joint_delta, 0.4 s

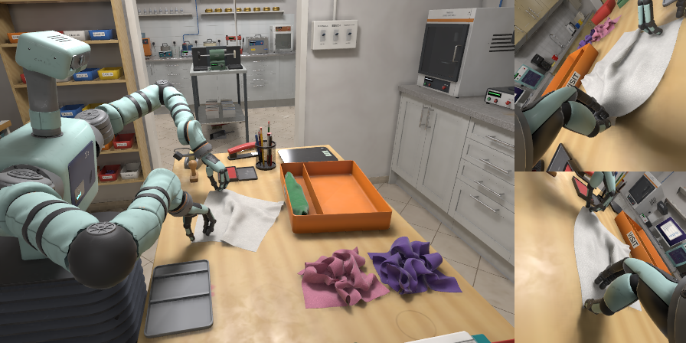R joints 81 68 -74 138 -147 73 -139, 406 -100 926, -1 -1 -100, 80 60 -2, 30, tips 13 18 105, 18 60 105, 3 60 105. L joints 98 73 -91 129 74 -55 74, 464 130 943, 1 -1 -100, -84 54 -1, 0, tips 13 -33 103, 17 -45 104, 3 -46 104. Torso joints 214. Base. Camera 476 -868 1448, 11 90 -41, 99 -13 -3

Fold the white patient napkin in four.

R493500497501493495500499t500499500i500500500m500500500 Lt501493498i500505498m500502499 B500500500
